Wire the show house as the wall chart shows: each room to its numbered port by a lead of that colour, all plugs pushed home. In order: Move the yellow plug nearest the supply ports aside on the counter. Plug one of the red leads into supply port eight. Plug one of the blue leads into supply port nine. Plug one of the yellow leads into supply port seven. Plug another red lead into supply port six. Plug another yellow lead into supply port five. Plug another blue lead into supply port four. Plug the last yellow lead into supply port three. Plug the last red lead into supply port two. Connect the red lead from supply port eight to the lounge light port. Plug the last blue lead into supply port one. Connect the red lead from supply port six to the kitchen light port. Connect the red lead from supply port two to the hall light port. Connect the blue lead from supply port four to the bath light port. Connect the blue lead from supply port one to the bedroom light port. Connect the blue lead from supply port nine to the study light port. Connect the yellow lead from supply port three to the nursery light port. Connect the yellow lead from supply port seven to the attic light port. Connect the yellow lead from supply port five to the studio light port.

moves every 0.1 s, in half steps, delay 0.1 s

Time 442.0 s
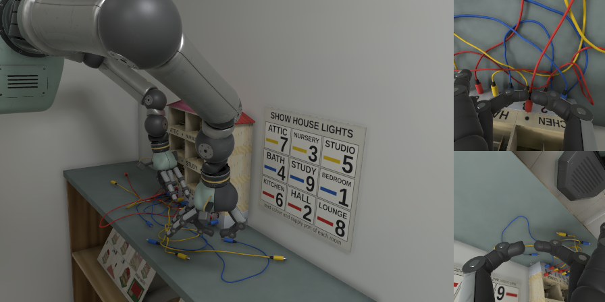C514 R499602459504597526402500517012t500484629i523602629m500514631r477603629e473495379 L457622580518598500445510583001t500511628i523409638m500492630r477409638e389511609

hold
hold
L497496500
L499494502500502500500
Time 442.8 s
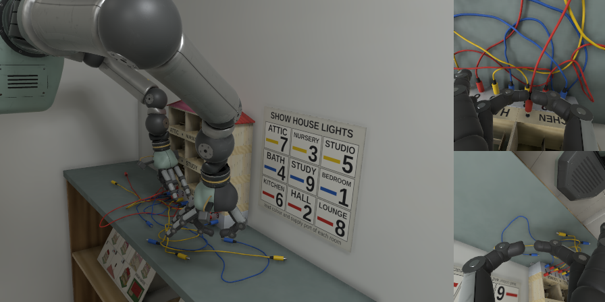C514 R499602459504597526402500517012t500484629i523602629m500514631r477603629e473495379 L458621580518598500445510583001t500511628i523409638m500492630r477409638e389510609

L505502506
L502502504
hold
hold
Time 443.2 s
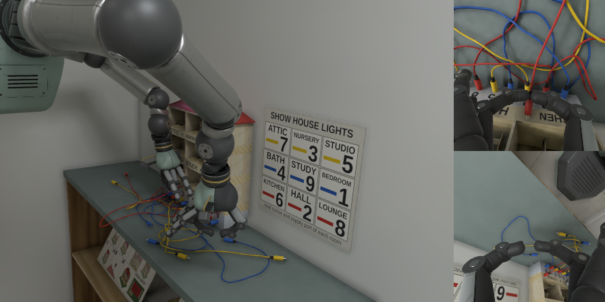C514 R499602459504597526402500517012t500484629i523602629m500514631r477603629e473495379 L459621581518598500445510583001t500511628i523409638m500492630r477409638e390511609

hold
hold
L494498498
L491498496
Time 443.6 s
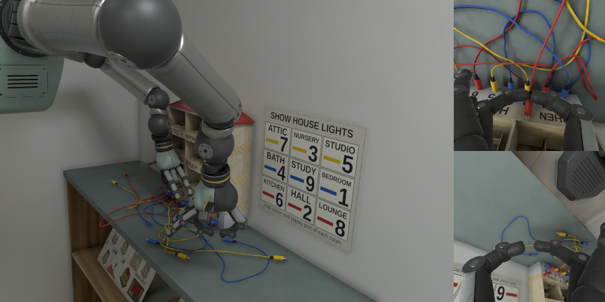C514 R499602459504597526402500517012t500484629i523602629m500514631r477603629e473495379 L459621581518598500445510583001t500511628i523409638m500492630r477409638e390510609

L487500494
L487502494
L491506496
L494510498
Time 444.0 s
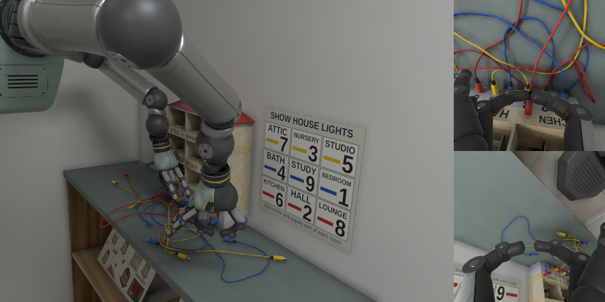C514 R499602459504597526402500517012t500484629i523602629m500514631r477603629e473495379 L458622580518598500445510583001t500511628i523409638m500492630r477409638e389511609

L497508498
L498504499
hold
hold
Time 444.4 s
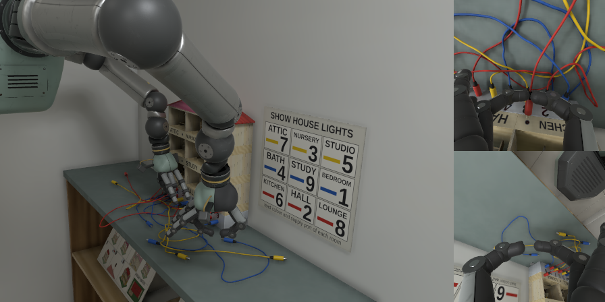C514 R499602459504597526402500517012t500484629i523602629m500514631r477603629e473495379 L457624580518598500445510583001t500511628i523409638m500492630r477409638e389512609

hold
L499496502
L502494504
L507496505
L508500506
L507502507
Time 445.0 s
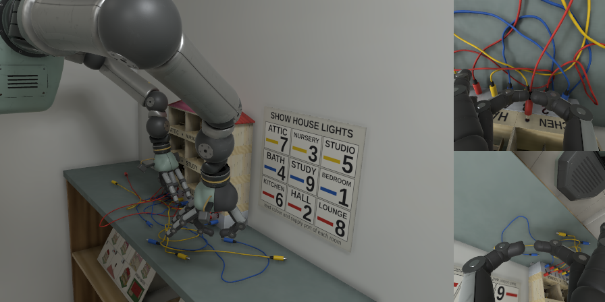C514 R499602459504597526402500517012t500484629i523602629m500514631r477603629e473495379 L459623581518598500445510583001t500511628i523409638m500492630r477409638e390512608

L504502505
hold
hold
hold
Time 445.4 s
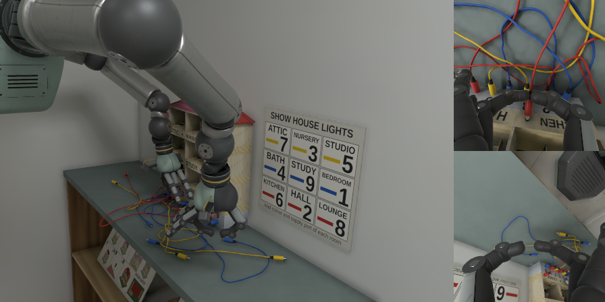C514 R499602459504597526402500517012t500484629i523602629m500514631r477603629e473495379 L460624581518598500445510583001t500511628i523409638m500492630r477409638e390512608

L499492502502500497500
L497488500505502493500
L497484500506502492500r500501501
L497480500505502489500t500497499i500502501m500504498r500502502e490484510
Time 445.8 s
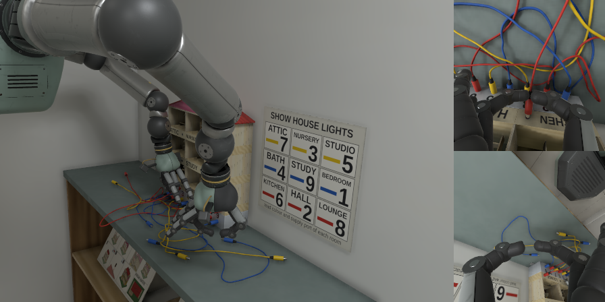C514 R499602459504597526402500517012t500484629i523602629m500514631r477603629e473495379 L460622581521598502446510584001t500511629i523409638m500492630r477409638e389511609

L499482502504502491500i500504502m500505498r500504503e491486509
L502488504503500495500t500496498i500505503m500505497r500504503
L510492507i500505503m500506497
L513494509i500505503r500503502
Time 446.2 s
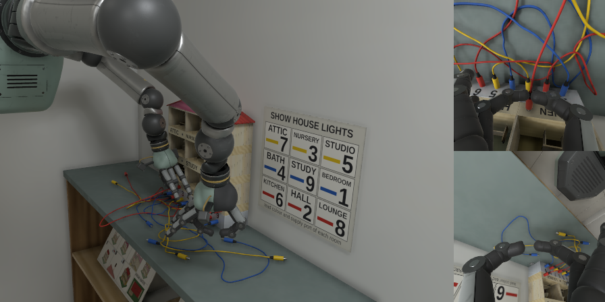C514 R499602459504597526402500517012t500484629i523602629m500514631r477603629e473495379 L459620581525597504447510584001t500511629i523414640m500492631r477412641e388510610

L516492512i500506503r500502501
L518492513i500506503
L520492514
L515494510r500502501
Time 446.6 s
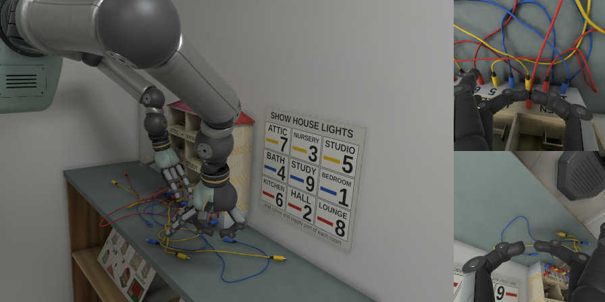C514 R499602459504597526401500517012t500484629i523602629m500514631r477603629e473495380 L461620582525597504447510584001t500511629i523420644m500492631r477415642e388510610

hold
hold
L510494507i500501501r500502501
L504496505501500498500
L500498503
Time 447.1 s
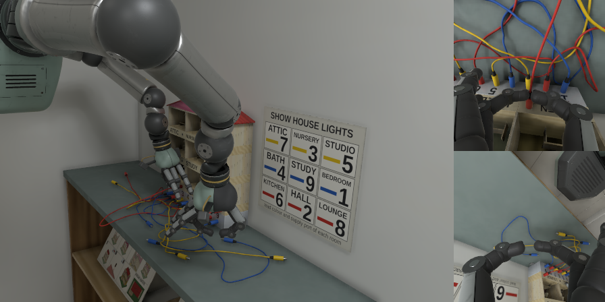C514 R499602459504597526402500517012t500484629i523602629m500514631r477603629e473495380 L461619582525597504447510584001t500511629i523421645m500492631r477417643e388510610

L496498499500500500500t500497498m500505497r500501501
L494498498t500499499m500502499r500501500
L493498500t500501500i500499500m500499500r500499500
L491496499r500499499
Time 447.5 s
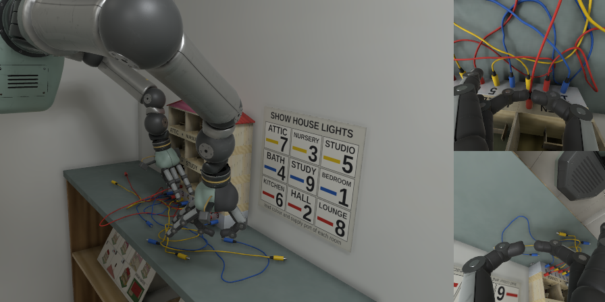C514 R499602459504597526402500517012t500484629i523602629m500514631r477603629e473495379 L461620582525597504447510584001t500511629i523422645m500492631r477418644e388509610

L489494495t500502500m500499500
L486488492m500499500
L484484491t500504500i500491495m500495500r500492495
L479482495500498500500i500489493r500487491
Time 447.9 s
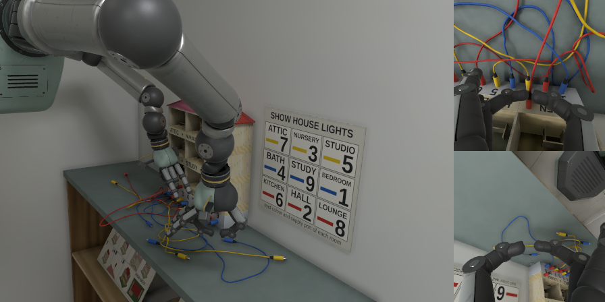C514 R499602459504597526402500517012t500484629i523602629m500514631r477603629e473495379 L459618581525597504447510584004t500513629i523421645m500491631r477417643e386508611

L471480499500494500500t500502500i500483489r500487491
L450484511500484500500i500485489r500489492
L427490527502472501500i500488491r500493495e455488525
L407494544502460501500r500494496
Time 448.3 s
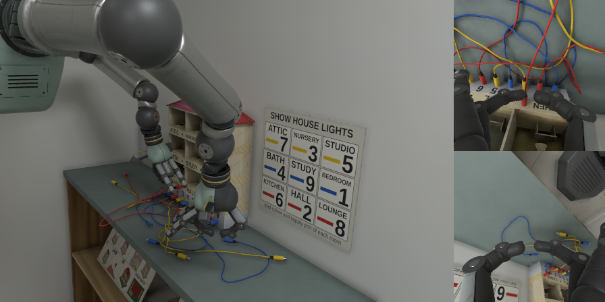C514 R499602459504597526402500517012t500484629i523602629m500514631r477603629e473495379 L450614582524597507440510579011t500515629i523403634m500487631r477402633e379506616

L396496564502450501500
L391500575503444502500i500499499
L398500578503444502500r500499499e421494522
L408500584502444504500e430488516
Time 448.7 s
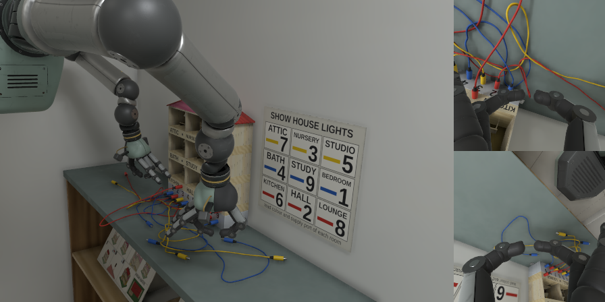C514 R499602459504597526402500517012t500484629i523602629m500514631r477603629e473495379 L428614597519597517414508551011t500516629i523398630m500486631r477399631e360505622

L424500593502444504500e435492513
L435500606502444504500e443492508
L445502616502444504500e459490505
L457508619503444502500e479496502
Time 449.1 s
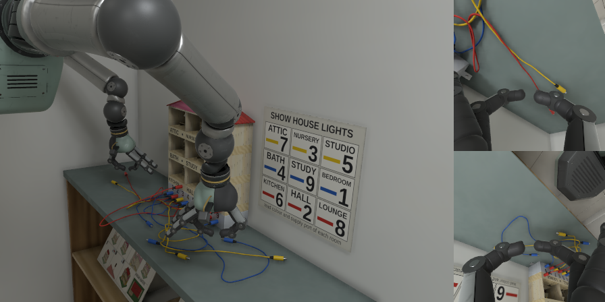C514 R499602459504597526402500517012t500484629i523602629m500514631r477603629e473495379 L411614619508597524401506510011t500516629i523398629m500486631r477399631e347503624

L463518618502446504500e493508500
L470530611500450503500e512518496
L479540598500458503500e528522495
L494532571502472501500
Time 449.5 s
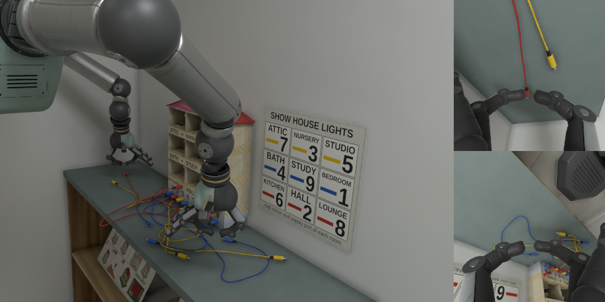C514 R499602459504597526402500517012t500484629i523602629m500514631r477603629e473495379 L403619644496597525405503470011t500516629i523398629m500486631r477399631e348506623

L502518546503484500500
L502508521501492498500
L499500504500498500500
hold
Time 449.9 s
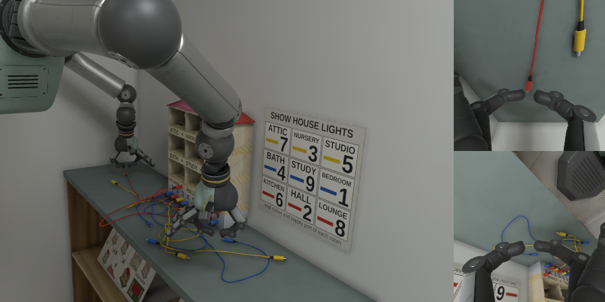C514 R499602459504597526402500517012t500484629i523602629m500514631r477603629e473495379 L404623653493597525409504459011t500516629i523398629m500486631r477399631e352509623

hold
L499504502501504498500
L497512505501508498500
L494522505500508500500
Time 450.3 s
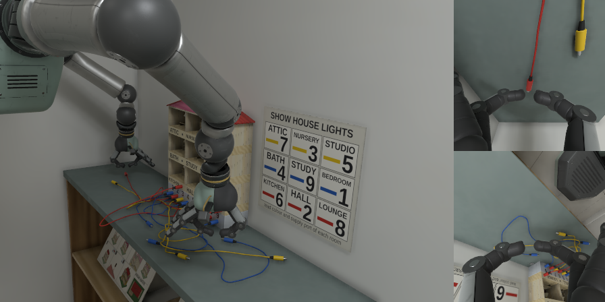C514 R499602459504597526402500517012t500484629i523602629m500514631r477603629e473495379 L404624653493596525408504461011t500516629i523398629m500486631r477399631e351509623

L496532502500508500500
L498536499
L497534500
L497528500
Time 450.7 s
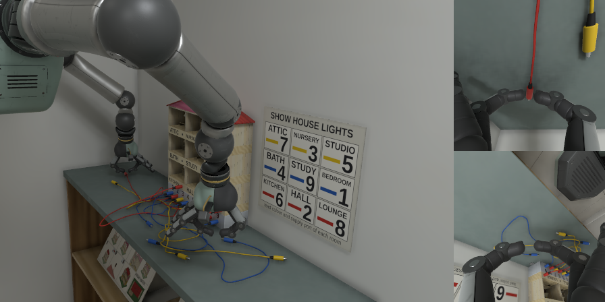C514 R499602459504597526402500517012t500484629i523602629m500514631r477603629e473495379 L403631654494597526406503465011t500516629i523398629m500486631r477399631e353513621

L498520499
L498510499
Lm500499500
hold
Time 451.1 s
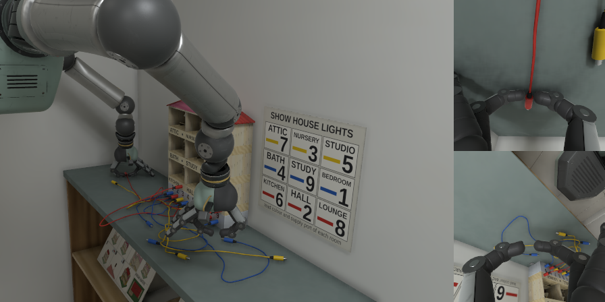C514 R499602459504597526402500517012t500484629i523602629m500514631r477603629e473495379 L403634654494596526406504465010t500515628i523397629m500487630r477399631e354515621

Lt500501502
Lt500500502m500501501
Lt500496502m500504501
Lt500496501
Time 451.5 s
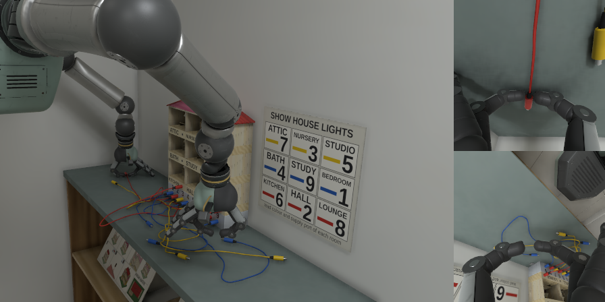C514 R499602459504597526402500517012t500484629i523602629m500514631r477603629e473495379 L403634654494596526406504465009t500514628i523397629m500487630r477399631e354515621

Lm500505500
Lt500497501m500505500
Lt500501500i500501501m500502499r500499499
Lt500499499i500505504m500504497r500502501
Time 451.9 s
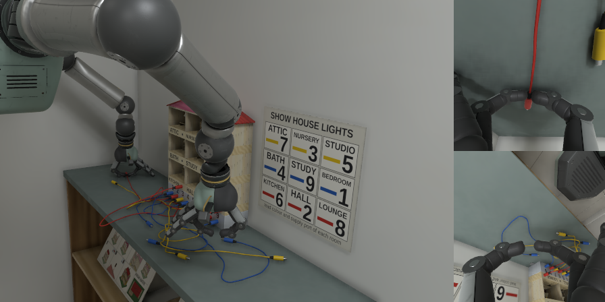C514 R499602459504597526402500517012t500484629i523602629m500514631r477603629e473495379 L403634654494596526406504465004t500512628i523397629m500490631r477399631e354515621

Li500506505r500505504
Lt500498500i500506505m500504498r500506505
L497500498i500506505r500504503
L497496498
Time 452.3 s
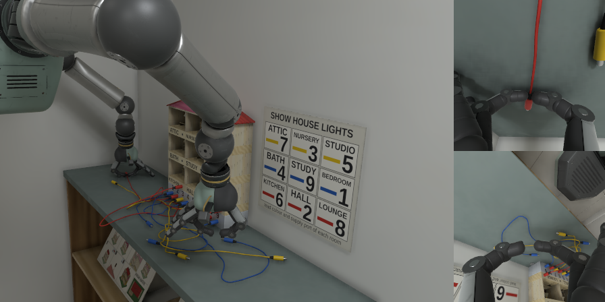C514 R499602459504597526402500517012t500484629i523602629m500514631r477603629e473495379 L404634654495596526406504466004t500512628i523399631m500491630r477407637e354515621

L496486499i500506505r500501501
L496478499t500497499i500506505r500502501
L497478500t500498499i500506505m500503499
L498486499t500499500i500506504m500502500r500501500
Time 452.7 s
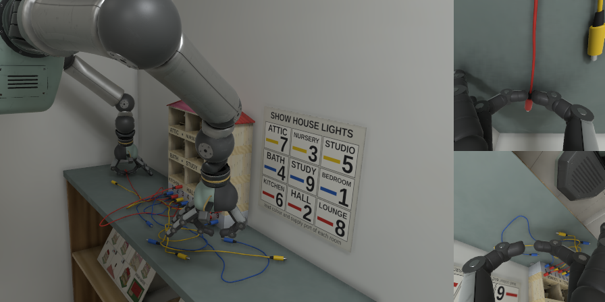C514 R499602459504597526402500517012t500484629i523602629m500514631r477603629e473495379 L403631654495596526406504466003t500512628i523405636m500491630r477409639e352513622

L498492499i500502502r500501500
Li500499499m500502499r500501501
Lt500498499i500500499m500503499
Li500500499r500500499
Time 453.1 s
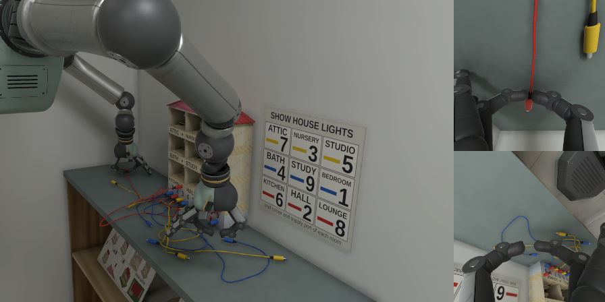C514 R499602459504597526402500517012t500484629i523602629m500514631r477603629e473495379 L403630654494596526406504465003t500512629i523408637m500491631r477410639e352512622

Li500502501r500499499
L495488497e503488502
L491476491500502500500
L491462481500508500500
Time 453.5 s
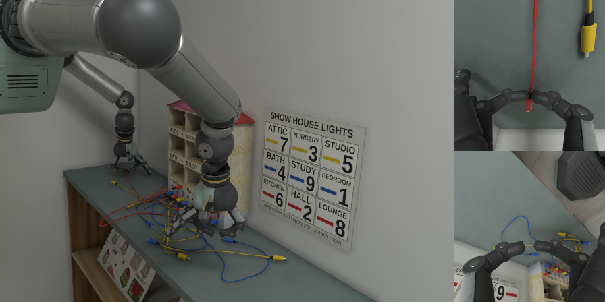C514 R499602459504597526402500517012t500484629i523602629m500514631r477603629e473495379 L402628653494596526406504466003t500512629i523409638m500491631r477409638e351510622

L494452467498516499500
L504456442497534498500
L516470418495550497500
L523484401495562497500
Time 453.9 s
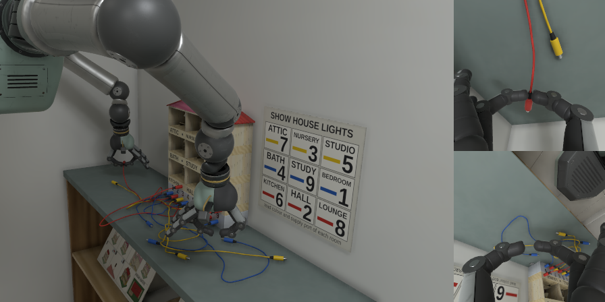C514 R499602459504597526402500517012t500484629i523602629m500514631r477603629e473495379 L404619641502597524401505490003t500512629i523409638m500491631r477409638e343505624

L528494388493572495500e492490501
L527500382492574497500
L527498382492574497500
L528498385491572499500t500497499r500501501
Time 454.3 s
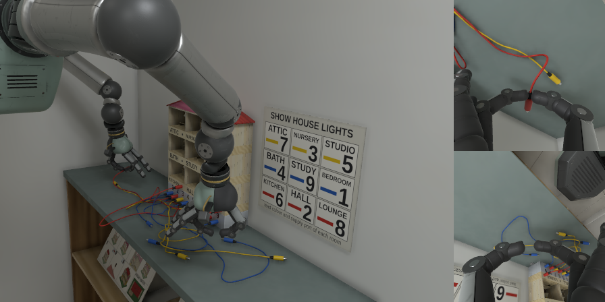C514 R499602459504597526402500517012t500484629i523602629m500514631r477603629e473495379 L411619616515598514411507544003t500512628i523410638m500491631r477409638e343504624

L530498382493572500500i500501501r500502501e543502498
L532500386493560500500e560504496
L537500386494546501500i500502501m500503498e572510492
L541498390496528502500t500498499m500503499e586514485
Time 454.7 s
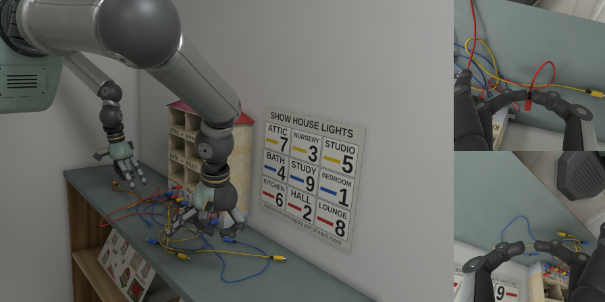C514 R499602459504597525402500517012t500484629i523602629m500514631r477603629e473495379 L419619590518598502440510579002t500511629i523411639m500491631r477411639e355505623

L548498394497514500500i500500499r500499500e596520475
L559500400i500498499e601522469
L571498410r500499500e606520458
L586498421e609516447
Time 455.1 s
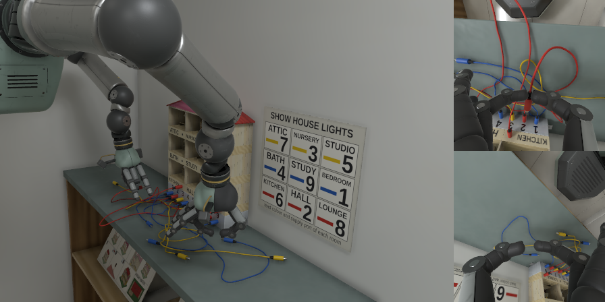C514 R499602459504597526402500517012t500484629i523602629m500514631r477603629e473495379 L433619568518598500445510583002t500511629i523410638m500491631r477409639e377509616

L601498430r500499499
L614500446r500498498
L623500457
L618500476r500501500
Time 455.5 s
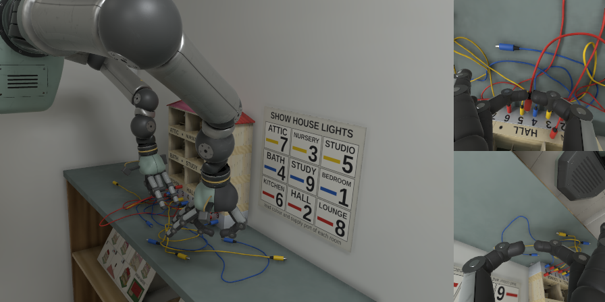C514 R499602459504597526402500517012t500484629i523602629m500514631r477603629e473495379 L458619555518598500445510583002t500511629i523409638m500491631r477408637e399513601

L597502495e559500441
L564502504
L530500506
L511500508
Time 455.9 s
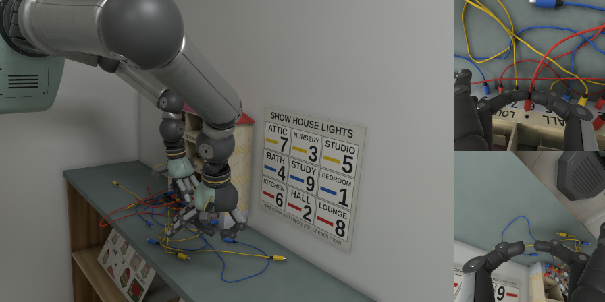C514 R499602459504597526402500517012t500484629i523602629m500514631r477603629e473495379 L474620555518598500445510583002t500511629i523409638m500491631r477410638e408513592

L504500505
L499500502
hold
hold
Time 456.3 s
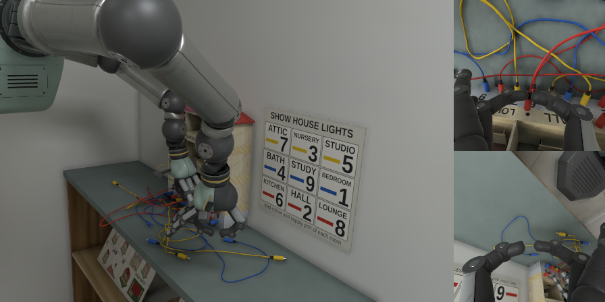C514 R499602459504597526402500517012t500484629i523602629m500514631r477603629e473495379 L475620555518598500445510583002t500511629i523409638m500491631r477410638e408513592

L497498500
hold
L498498503
L501498506
L504500508
